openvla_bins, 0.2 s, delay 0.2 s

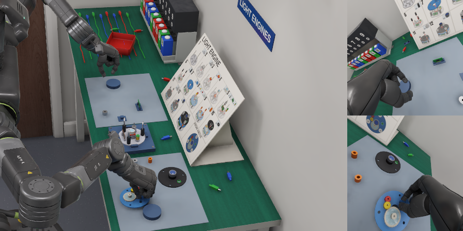R -96 243 1690, -8 79 60, 99 -2 15, 0, tips 15 38 125, 16 56 125, 6 44 67, -10 41 60, -21 40 54. L -242 -160 2054, -8 79 60, -82 30 -50, 11, tips 15 -28 124, 15 -66 125, 6 -43 74, -10 -40 66, -21 -39 59. Base. Camera 1246, 8 -79 -60

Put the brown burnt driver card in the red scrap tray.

128 128 128 128 128 128 0 128 128 128 128 128 128 128 128 128 128 128 128 128 128 128 135 145 107 128 133 131 14 127 128 128 128 130 128 128 128 128 128 128 128 128 128 128 128 128 128
